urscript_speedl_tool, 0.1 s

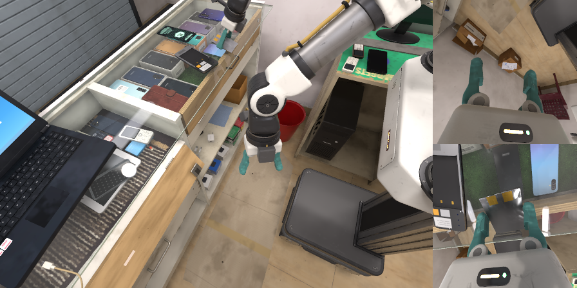R -2 419 715, -35 92 16, 43 0 90, 59. L 73 453 219, 2 96 -27, 100 0 8, 72. Camera 1368, -6 84 54, 100 7 0

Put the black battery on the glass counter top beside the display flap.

speedl(in_tool([-0.013, -0.002, 0.035, 0.00, 0.00, 0.00]), a=5) # right
rq_move(63) # right
speedl(in_tool([0.000, 0.000, 0.000, 0.00, 0.00, 0.00]), a=5) # left
rq_move(2) # left
